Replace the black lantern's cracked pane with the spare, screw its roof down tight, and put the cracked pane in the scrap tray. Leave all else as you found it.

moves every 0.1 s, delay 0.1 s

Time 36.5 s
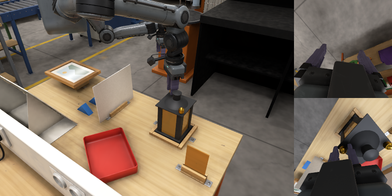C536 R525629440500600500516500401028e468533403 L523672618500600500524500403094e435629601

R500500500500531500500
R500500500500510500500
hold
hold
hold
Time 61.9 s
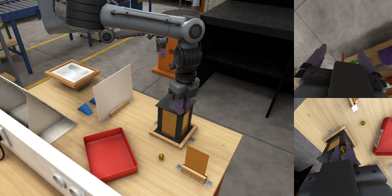C536 R531630409500600500416500446019e462539398 L523672618500600500524500403094e435629601

R500500500500453500500e502486504
R500500500500446500500e503478507
R500500500500446500500
R500500500500445500500
R500500500500445500500
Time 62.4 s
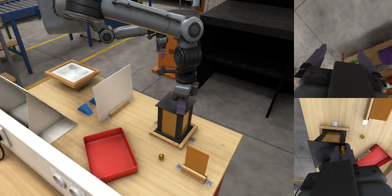C536 R531629409500600500477500403019e463532401 L523672618500600500524500403094e435629601

R500500500500446500500
R500500500500446500500
R500500500500445500500
R500500500500445500500
R500500500500445500500
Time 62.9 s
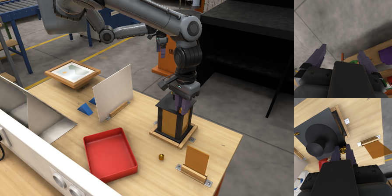C536 R531629409500600500574500433019e465524405 L523672618500600500524500403094e435629601

R500500500500446500500
R500500500500446500500
R500500500500445500500
R500500500500445500500
R500500500500446500500
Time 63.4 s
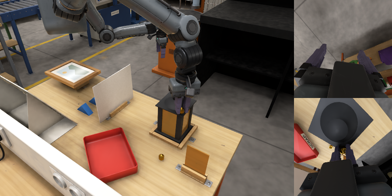C536 R531629409500600500595500531019e469516411 L523672618500600500524500403094e435629601

R500500500500446500500
R500500500500445500500
R500499500500445499500e510486518
R500499500500446500500
R500499500500446500500e507492513
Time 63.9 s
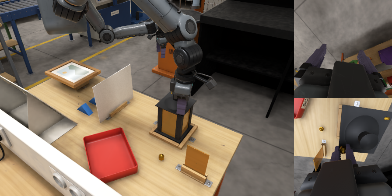C536 R531629409500600500519500598019e473509419 L523672618500600500524500403094e435629601

R500499500500445500500e502498503
R500499500500445500500e499500499
R500499500500445500500e499500499
R500499500500445500500e499500499
R500499500500450500510e500499501
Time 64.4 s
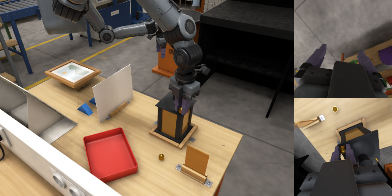C536 R531629409500600500424500565019e475507422 L523672618500600500524500403094e435629601

R500499500500469500509
hold
hold
R500500500500504500500
R500501500500523500500
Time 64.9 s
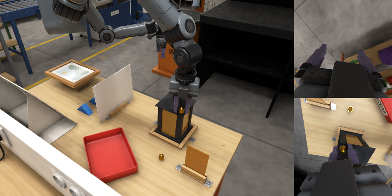C536 R531629409500600500402500522029e475506423 L523672618500600500524500403094e435629601

R500501500500544500500
R500500500500553500500
R500500500500555500500
R500500500500555500500
R500500500500554500500
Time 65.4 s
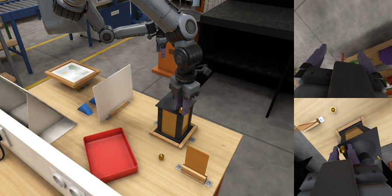C536 R531629409500600500446500584028e471511415 L523672618500600500524500403094e435629601

R500500500500554500500
R500500500500555500500
R500500500499555500500
R500500500500554500500
R500501500500554500500
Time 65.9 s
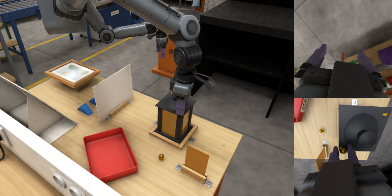C536 R531629409500600500547500588028e466520407 L523672618500600500524500403094e435629601

R500501500500554501500
R500500500500555500500
R501500500500555500500
R500500500500554500500
R500500500500554500500
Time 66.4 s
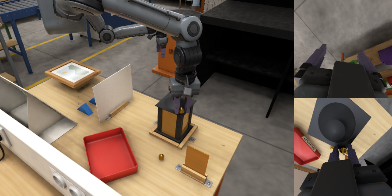C536 R531629409500600500600500503028e464529402 L523672618500600500524500403094e435629601

R500500500500555500500
R500501500500555501500
R500501500500554500500e501502500
R500500500500555500500
R500499500500555500500e500499500
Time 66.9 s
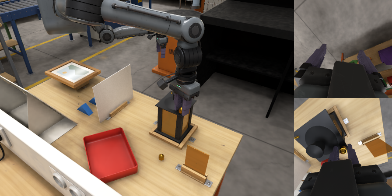C536 R531630409500600500552500415028e463535400 L523672618500600500524500403094e435629601

R499500500500555500500e500499500
R500500500500554500500e500499500
R500501500501554500500e500500500
R500500500500555500500
R500500500500551500485
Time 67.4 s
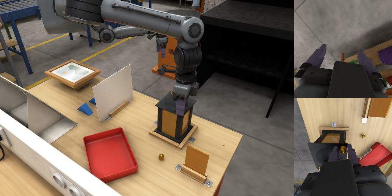C536 R531630409500600500451500413028e463535400 L523672618500600500524500403094e435629601

R500500500500531500500
R500500500500511500500
hold
hold
hold
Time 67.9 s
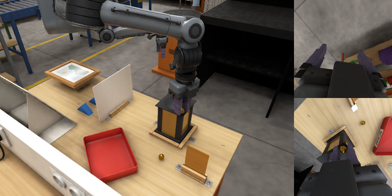C536 R531629409500600500415500447020e462537399 L523672618500600500524500403094e435629601

hold
R500500500500499500493
R500500500500499500504
R500500500500500500500
hold
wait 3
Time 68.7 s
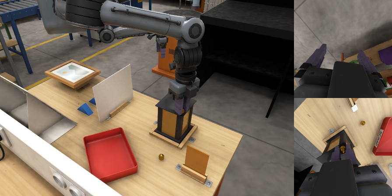C536 R531629409500600500416500446019e462537399 L523672618500600500524500403094e435629601

hold
R500500500500477500500
R500500500500453500500
R500500500500446500500
R500500500500446500500
R500500500500445500500
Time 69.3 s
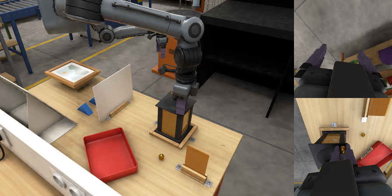C536 R531629409500600500477500403019e463533400 L523672618500600500524500403094e435629601

R500500500500445500500e503483507
R500500500500446500500
R500500500500445500500
R500500500500445500500
R500500500500446500500
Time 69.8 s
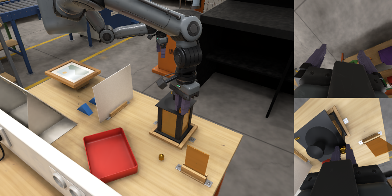C536 R531629409500600500566500425019e465526404 L523672618500600500524500403094e435629601

R500500500500445500500
R500500500500445500500
R500500500500445500500e507482514
R500500500500446500500
R500500500500446500500
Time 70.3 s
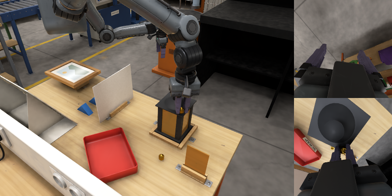C536 R531629409500600500598500521019e468517410 L523672618500600500524500403094e435629601

R500500500500445500500
R500500500500445499500
R501500500500446499500e509486517
R501500500500446500500
R501500500500445500500
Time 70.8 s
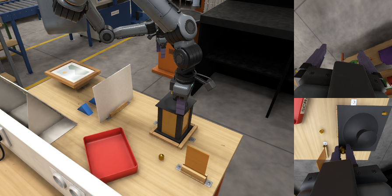C536 R531629409500600500520500598019e474508420 L523672618500600500524500403094e435629601

R501500500500445500500e504495507
R501500500500446500500e500499500
R501499500500446499500e499500499
R501499500500445499500e498500499
R501499500500445500500e498501498
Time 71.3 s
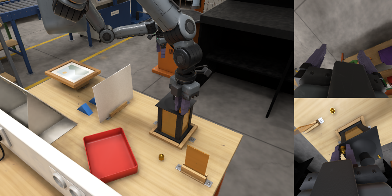C536 R531629409500600500431500573019e475507422 L523672618500600500524500403094e435629601

R501499500500449500510e499500499
R500499500500469500509
R500499500500490500500
hold
hold
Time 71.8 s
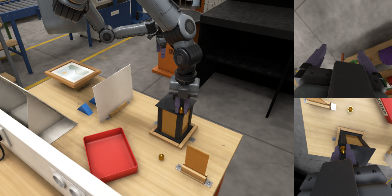C536 R531629409500600500402500522026e475506422 L523672618500600500524500403094e435629601

R500500500500500500500
R500501500500504500500
R500501500500524500500
R500500500500544500500
R500500500500553500500
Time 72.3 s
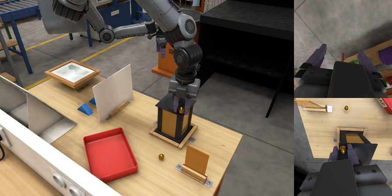C536 R531629409500600500411500546028e474507421 L523672618500600500524500403094e435629601

R500500500500555500500
R500500500500554500500
R500500500500554500500
R500500500500555500500
R500500500500555500500
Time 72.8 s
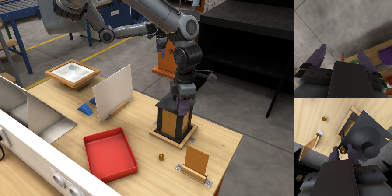C536 R531629409500600500496500600028e469515412 L523672618500600500524500403094e435629601

R500501500500554500500
R500500501500554500500
R500500500500555500500
R500501500500554501500
R500500500500554501500
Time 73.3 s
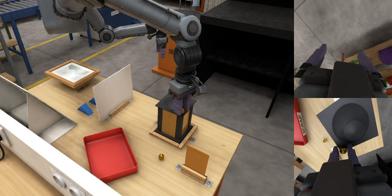C536 R531629409500600500585500553028e465524404 L523672618500600500524500403094e435629601

R500500500500555500500
R500500500500555500500
R500500500500554500500
R500500500500554500500
R500501500500555500500
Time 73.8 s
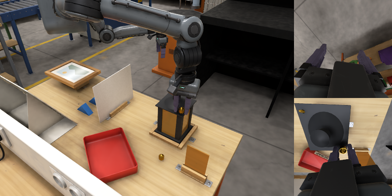C536 R531629409500600500588500452028e463532400 L523672618500600500524500403094e435629601

R500501500500555501500e502500501
R500500500500554501500
R501499500500555500500e501498501
R500501500500555500500
R500500500500554500500e499498500
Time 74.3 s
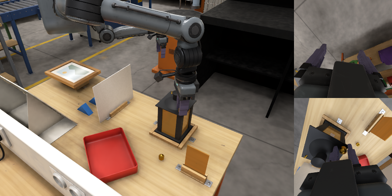C536 R531629409500600500491500400028e463535400 L523672618500600500524500403094e435629601

R499500500500555500500e499499500
R500499500500555500500
R500501501500551500485
R500501500500531500500
R500500500500510500500
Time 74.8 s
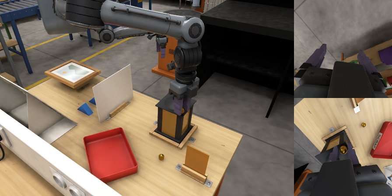C536 R531630409500600500418500443028e462537399 L523672618500600500524500403094e435629601

hold
hold
hold
R500500500500500500493
R500500500500500500504
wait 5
R500499500500477500500
R500499500500453500500
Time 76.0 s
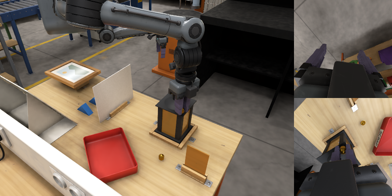C536 R531630409500600500418500442019e462537399 L523672618500600500524500403094e435629601

R500499500500446500500
R500499500500445500500
R500499500500445500500e503484506
R500499500500445500500
R500499500500445500500
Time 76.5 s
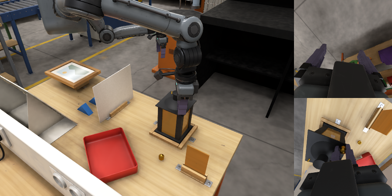C536 R531630409500600500509500400019e463531401 L523672618500600500524500403094e435629601

R500499500500446500500
R500499500500446500500
R500499500500445500500
R500499500500445500500e507481512
R500499500500446500500
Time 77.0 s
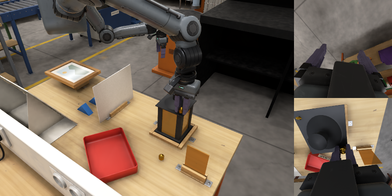C536 R531629409500600500595500469019e466521407 L523672618500600500524500403094e435629601

R500499500500446500500
R500499500500445500500
R500499500500445500500
R500499500500445500500
R500499500500446500500
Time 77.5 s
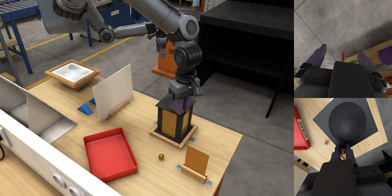C536 R531629409500600500580500559019e470514412 L523672618500600500524500403094e435629601

R500499500500446500500e509485518
R500499500500445500500
R500499500500445500500
R500499500500445500500e504493509
R500499500500446500500e500498502
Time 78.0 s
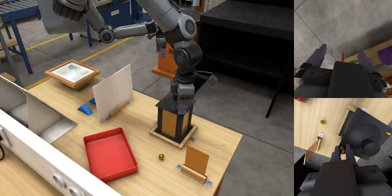C536 R531629409500600500477500597019e475507422 L523672618500600500524500403094e435629601

R500498500500446500500e498500499
R500498500500445500500e499499500
R500498500500445500500e500498501
R501499500500449500510e499499499
R501499500500469500509
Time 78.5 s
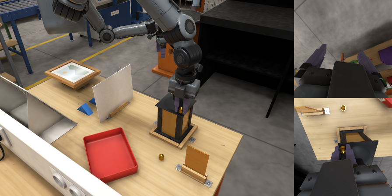C536 R531629409500600499408500539019e475507422 L523672618500600500524500403094e435629601

R500498500500490500500
hold
hold
hold
R500501500501504500500
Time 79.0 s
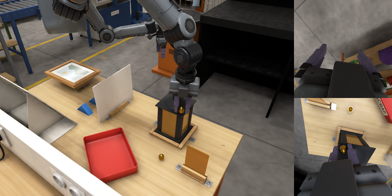C536 R531629409500600499402500522028e475506422 L523672618500600500524500403094e435629601

R500501500500524500500
R500500500500545500500
R500500500500554500500
R500500500500556500500
R500500500500557500500
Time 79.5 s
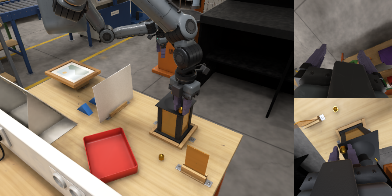C536 R531629409500600500439500579028e472510417 L523672618500600500524500403094e435629601

R500500500500557500500
R500500500500556500500
R500500500500556500500
R500501500500556500500
R500501500500556500500
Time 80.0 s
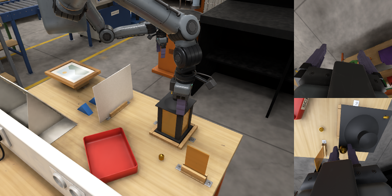C536 R531629409500600500542500591028e467518408 L523672618500600500524500403094e435629601

R500500500500556501500
R500500500500556501500
R500501500500557500500
R500501500500557500500
R500500500500556500500
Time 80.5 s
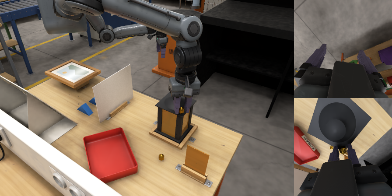C536 R531629409500600500600500505028e464528402 L523672618500600500524500403094e435629601

R500500500500556500500
R500500500500556501500
R500500500500553501485e500505499
R500500500500532500500
R500500500500510500500
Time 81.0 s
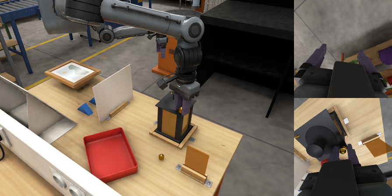C536 R531629409500600500557500418028e463535400 L523672618500600500524500403094e435629601

hold
R500500500500500500500
hold
hold
R501500500500500500493
R501500500500500500504
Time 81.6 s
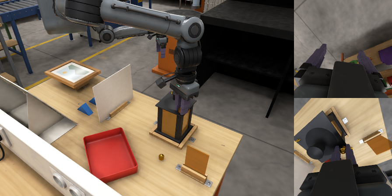C536 R531629409500600500554500416019e462535399 L523672618500600500524500403094e435629601

hold
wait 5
R501500500500476500500
R501500500500451500500
R501500500500444500500
R500500500500443500500
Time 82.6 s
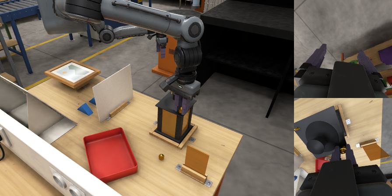C536 R531629409500600500580500440019e463532401 L523672618500600500524500403094e435629601

R500500500500443500500
R500500500500444500500
R500500500500443500500e505481510
R500500500500443500500
R500500500500444500500
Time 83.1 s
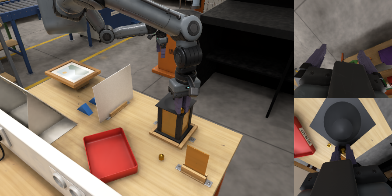C536 R531629409500600500590500544019e465524405 L523672618500600500524500403094e435629601

R500500500500444500500
R500500500500443500500
R500500500500443500500
R500500500500444500500
R500500500500444500500
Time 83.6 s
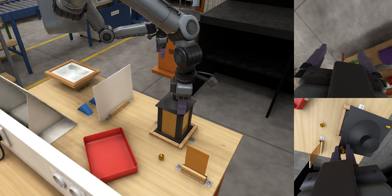C536 R531629409500600500491500600019e470513413 L523672618500600500524500403094e435629601

R500500500500444500500
R500500500500444500500
R500500500500444500500
R500499500500447500500e507493512
R500498500500468500500
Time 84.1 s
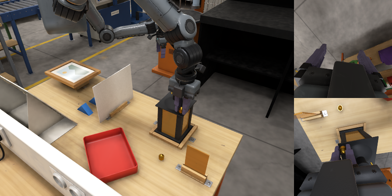C536 R531629409500600500413500549019e474507420 L523672618500600500524500403094e435629601

R500498500500490500500
hold
hold
R500491500500501500500
R500481500500504500500
